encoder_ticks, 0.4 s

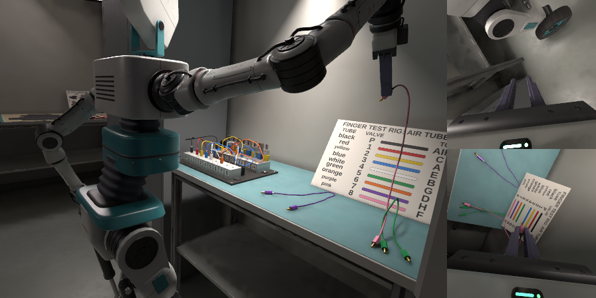R joints 139 77 -101 74 93 -96 69, 483 -572 1234, 55 2 -84, 79 31 53, 12. L joints -52 17 11 74 113 -27 -30, 64 372 513, 49 -19 -85, -77 36 -52, 30. Torso joints 374. Base. Camera -325 -834 1207, 65 73 -21, 75 -65 5
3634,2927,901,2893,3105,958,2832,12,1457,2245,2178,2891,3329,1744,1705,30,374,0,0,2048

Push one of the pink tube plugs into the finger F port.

3692,2927,966,2953,3038,924,3057,0,1457,2245,2179,2891,3329,1744,1704,30,374,0,0,2048
